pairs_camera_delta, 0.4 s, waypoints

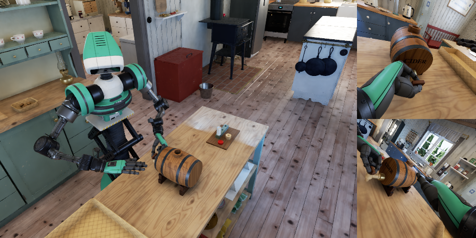R -239 279 1148, 51 70 51, 86 -46 -23, 28, tips 55 104 74, 27 141 100, 5 153 102, -18 145 97, -40 123 85. L -139 214 1347, -44 87 -22, -83 -30 47, 1, tips 15 -36 124, 16 -59 125, 6 -45 63, -10 -43 56, -22 -42 50. Base. Camera 1809, -4 -83 -55

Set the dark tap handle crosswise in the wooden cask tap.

R: position x=+0 y=+0 z=+0 grip=+1 thumb thumb_x=+0 thumb_y=+0 thumb_z=+0 index index_x=+0 index_y=+2 index_z=-3 middle middle_x=+0 middle_y=+0 middle_z=+0 ring ring_x=+0 ring_y=+0 ring_z=+0 little little_x=+0 little_y=+0 little_z=+0 | L: position x=+6 y=-18 z=+1 rotation rx=+0.2 ry=+0.0 rz=+0.0 grip=+4 thumb thumb_x=+0 thumb_y=+2 thumb_z=+0 index index_x=+0 index_y=-3 index_z=+0 ring ring_x=+0 ring_y=+0 ring_z=+0 little little_x=+0 little_y=+0 little_z=+0 | base forward=+0 left=+0 turn_left=+0.0
